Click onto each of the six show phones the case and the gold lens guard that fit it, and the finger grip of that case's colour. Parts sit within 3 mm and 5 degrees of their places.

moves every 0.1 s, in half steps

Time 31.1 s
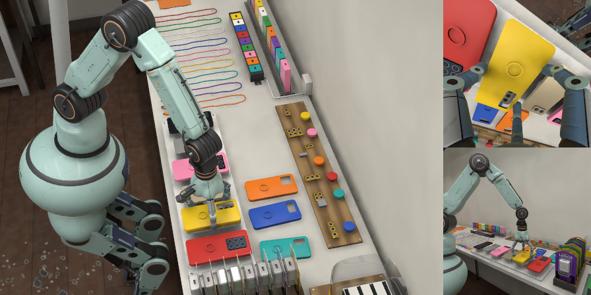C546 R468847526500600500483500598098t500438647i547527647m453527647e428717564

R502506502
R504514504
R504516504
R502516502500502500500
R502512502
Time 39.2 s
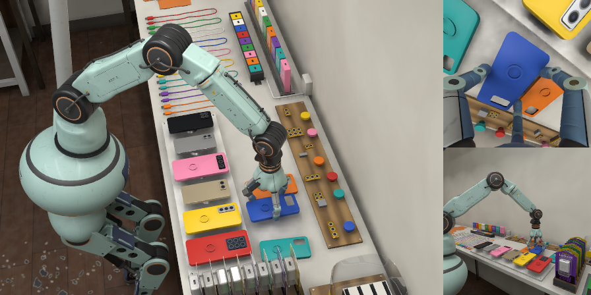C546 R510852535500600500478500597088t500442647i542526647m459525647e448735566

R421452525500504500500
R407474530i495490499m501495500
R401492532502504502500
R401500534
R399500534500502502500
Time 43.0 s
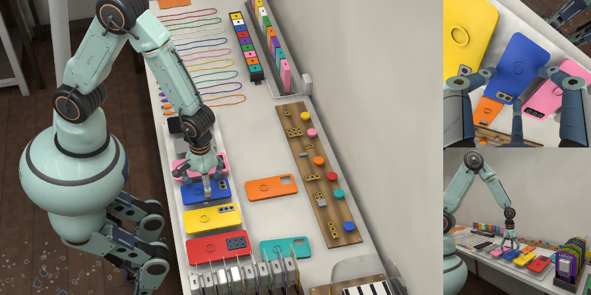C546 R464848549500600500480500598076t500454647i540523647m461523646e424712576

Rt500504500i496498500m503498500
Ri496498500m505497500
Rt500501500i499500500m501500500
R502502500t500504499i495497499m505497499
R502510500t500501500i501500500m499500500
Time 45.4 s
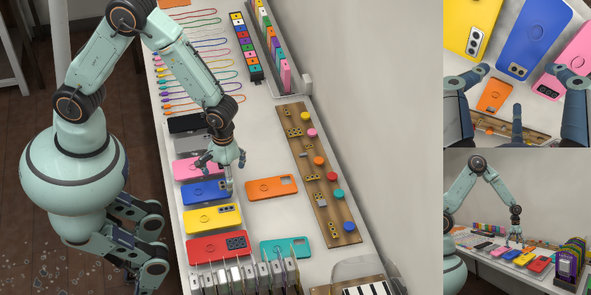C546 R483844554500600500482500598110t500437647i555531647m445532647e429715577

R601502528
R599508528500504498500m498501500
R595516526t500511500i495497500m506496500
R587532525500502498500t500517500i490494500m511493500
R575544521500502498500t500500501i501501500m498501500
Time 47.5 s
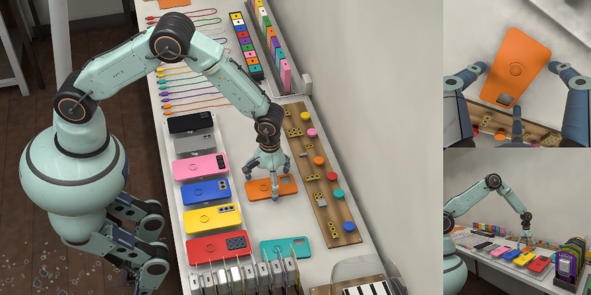C546 R512861560500600500483500599111t500438647i555532647m444532646e452736577

R500514500t500512500i490494500m511494500
Rt500501500i490494500m510494500
Rt500496501i498498501m502497501
Rt500501501i495496501m505495501
Rt500505501
Rt500508500i490494500m510494500
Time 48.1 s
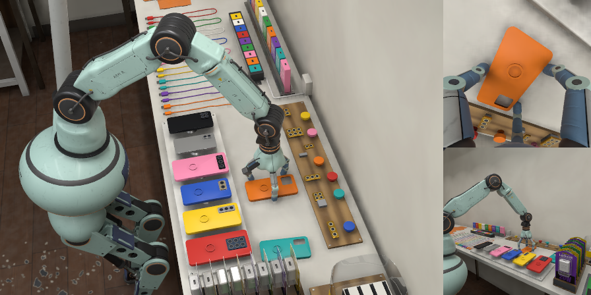C546 R512861560500600500483500599099t500440647i549529647m452528647e452737577

R500504500i490493499m510494499
Rt500508499i490493499
R500502500i493495500m508493500
R500490500t500508500i494495500
R496474504m506493500
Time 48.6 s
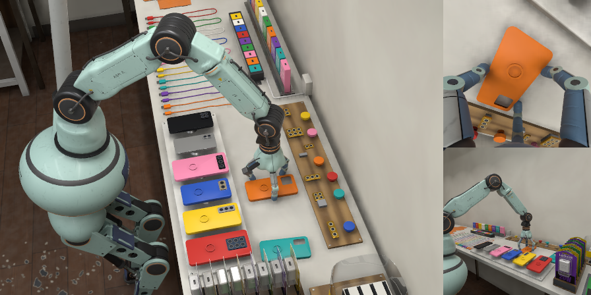C546 R512861560500600500483500599092t500441646i544527647m457527647e452736577

R485452517
R471436531i497494500m503494500
R454436550
R440448564
R431470573i497493499
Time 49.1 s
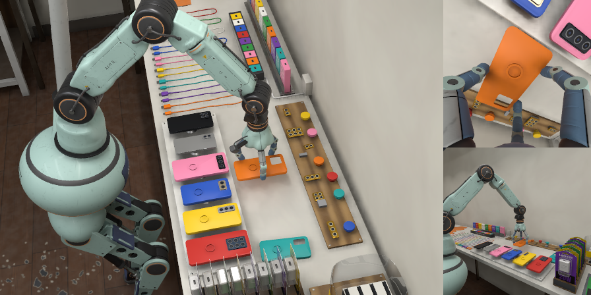C546 R503846571501600500484500599092t500440646i544527647m457526647e440723583

R427486577
R427494579502500502500
R427498579m502493499
R427498579
R427498579i498493500
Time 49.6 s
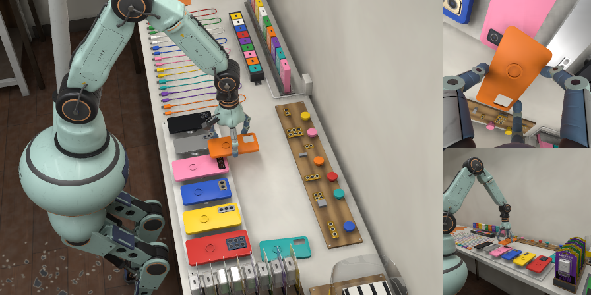C546 R483844592500600500484500599092t500440647i544526646m456526647e427713592

R427498579
R429498579
R427498579
R427500577
R431504577
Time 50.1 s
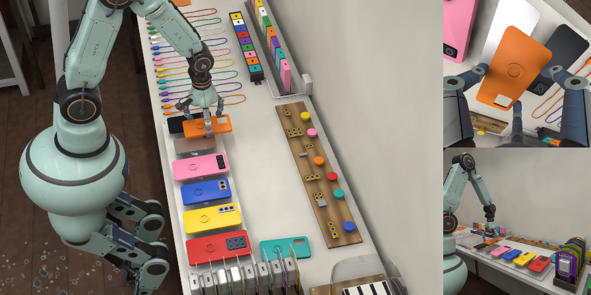C546 R463843614500600500484500599092t500440646i545526646m457526646e417708599

R439510570
R454514550
R473514531
R487510515
R496506504
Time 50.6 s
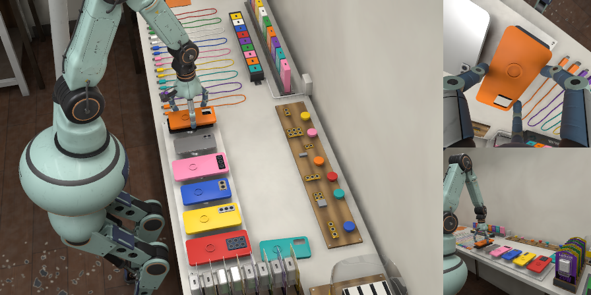C546 R452846626500600500484500599092t500440646i545526646m457526646e415708603

hold
hold
hold
hold
hold
R496510502
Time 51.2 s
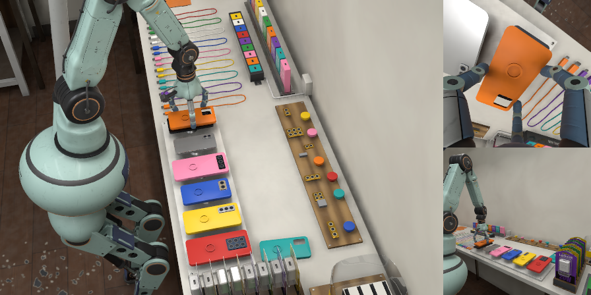C546 R452847626500600500484499599092t500440646i545526646m457526646e415708603

R492518504500498500500
R490518504498496500500m501494500
R492516502
R496512502
R498510500500500498500t500507500i498495500m501496500
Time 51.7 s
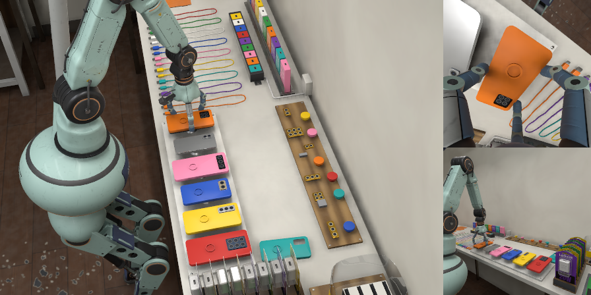C546 R450851627499600499482500598093t500439646i545526646m456525647e418710606

R500508500t500502500i499499500m500499500
Rt500499500i501501500m499501500
Rt500497500i503502500m497502500
Rt500496500i505502500m495503500
R500494500t500494500i510505500m489506500
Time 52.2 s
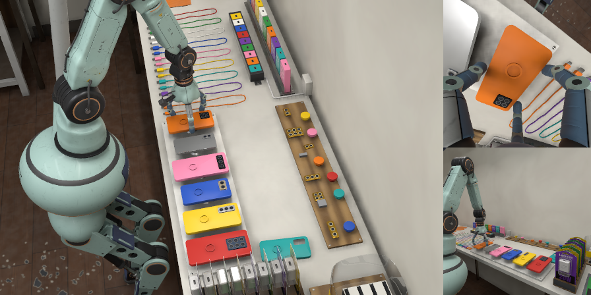C546 R450852627500600499482501598101t500435646i548528647m453528647e419710606

R500486500t500502500i504502500m494502500
R502482494t500506500m498500500
R504482490t500507500m501499500
R504490492
hold
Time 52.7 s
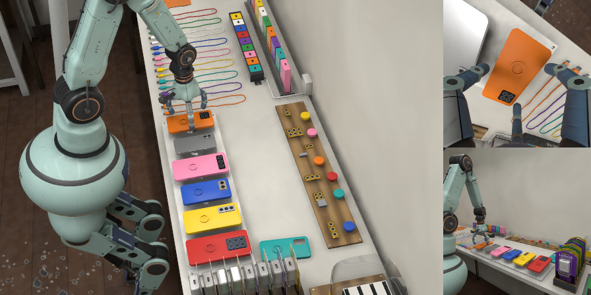C546 R450848625500600500482501598103t500440646i551530646m449530647e416708604

R500500500
Rt500504500i495497500m505497500
Rt500510500i489494500m510494500
Rt500510500i489494500m510494500
Rt500508500i496497500m509495500
Rt500505500i496497500m504498500
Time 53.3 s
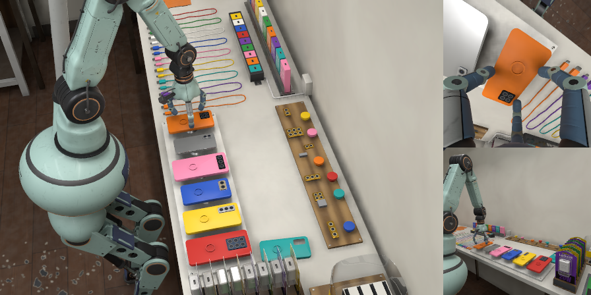C546 R450848626500600499482501598080t500451646i541524646m459524647e416708604

Rt500504500i497498500m503498500
Rt500501500i498499500
Rt500504500i494497499m507496499
Rt500500501i499500500m501500500
R500508500t500504500i495497500m504498500
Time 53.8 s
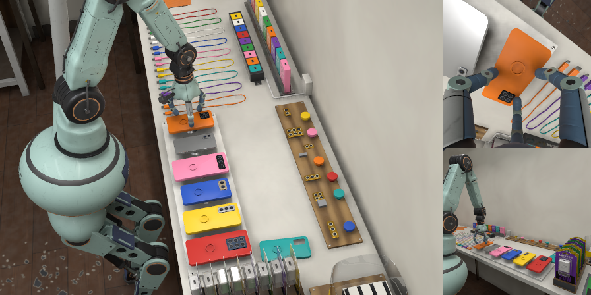C546 R450848626500600500482501598070t500455647i537521646m464521646e416708604

R500518500t500501500i501501500m497501500
R500522498m498501500
R500524498t500499500m497502500
R500526500i503501501m497501501
R502528500m496501502
R502530500t500499501i503501503m496502502
Ri503502503m495502502
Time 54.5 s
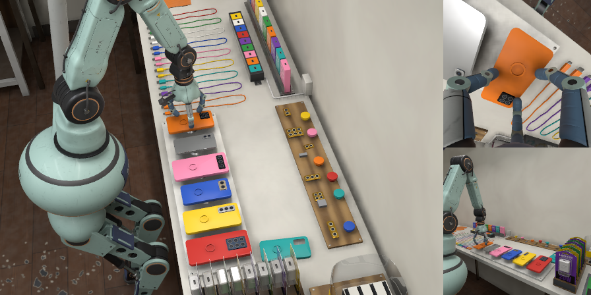C546 R450850626501600500482500598069t500456646i537521645m464521645e417709605

Ri504502504m495502503
Rm494503503
Rt500499502
Ri505503504m493503504
R502528498t500496501i508505503m490505503
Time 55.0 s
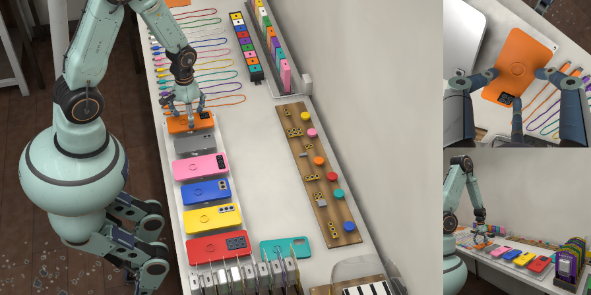C546 R450850626500600500482500598069t500456647i536521646m464521646e417709605

R502512498i508505503m489506503
R506494492t500495501i509506503m488506502
R515476471t500498500i510506503m488506502
R526464449t500496499i507504499m493504499
R541470426500502500500t500485499i512506498m490506498
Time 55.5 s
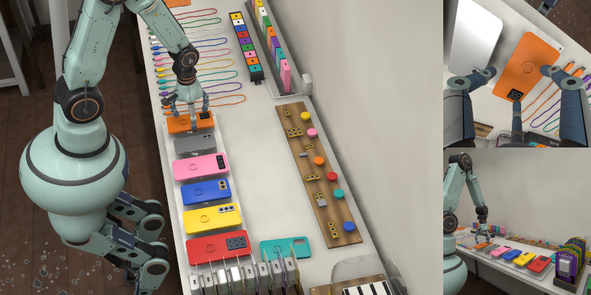C546 R453845619500600500482500598088t500451647i546527649m453527648e414707600

R551484414i509505498m492505499
R554490408500502500500m495503499
R554492406498504500500i502501499
R552494406498504500500
R554496406
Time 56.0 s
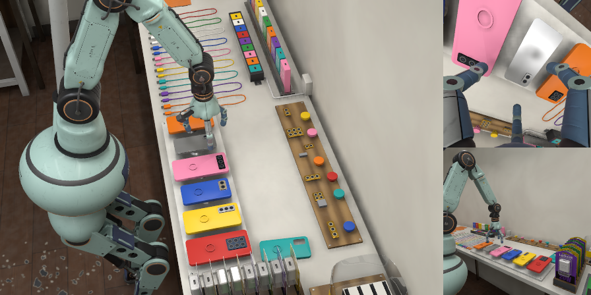C546 R468842595500600501485499599110t500437647i554531647m445531647e417707593

R556498404498502498500
R556500404498504498500
R554500404
R554500406498502500500
R554502406498502500500
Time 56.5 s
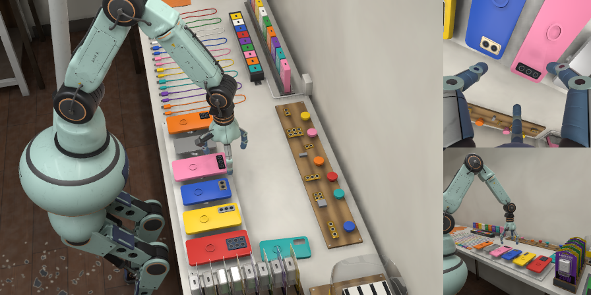C546 R482841568500600501487500599110t500437647i555531647m445531647e427713584

R554504406498504500500
R554506406
R554508406498502498500
R554508406498502498500
R554508406500504500500
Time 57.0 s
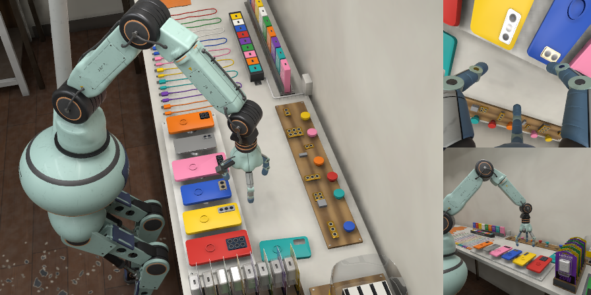C546 R497843542500600500489500599110t500437647i555531647m445531647e438723571

R554510406
R554512406498502498500
R554514406498502498500
R552516408t500508500i495497500m505497500
R551520412498502498500t500514500i490494500m510494500
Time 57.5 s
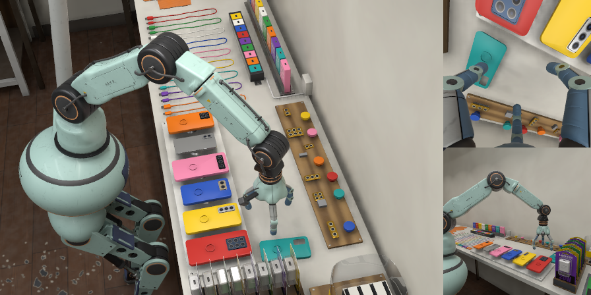C546 R512847516500600500491499600107t500439647i554531647m446531647e448740556

R545524422t500498500i501501500m499501500
R532526447
R517526471
R506518490
R502510498
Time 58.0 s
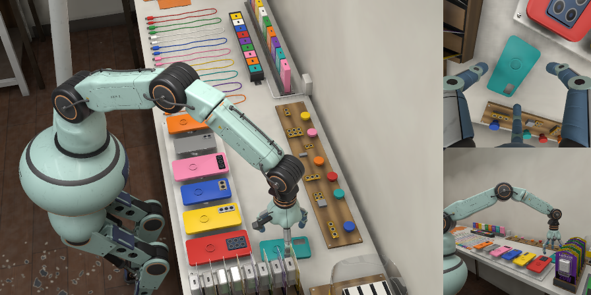C546 R519853503500600500492500600109t500438647i554531647m446531647e453754548

R502504500
hold
hold
hold
hold
R502516500500502502500
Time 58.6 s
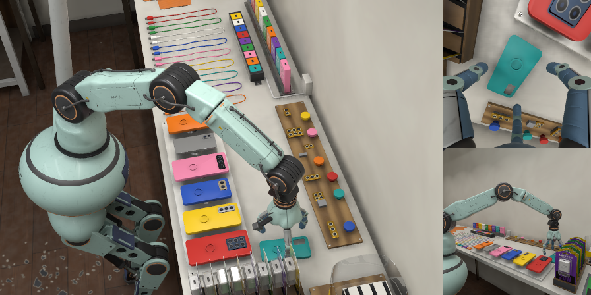C546 R519854503500600499492501600110t500437647i554532647m446531647e453754548

R502532500
R502536500
R500528500t500507500i495497500m505497500
R500522500t500513500i490494500m510494500
R500514500i490494500m510494500
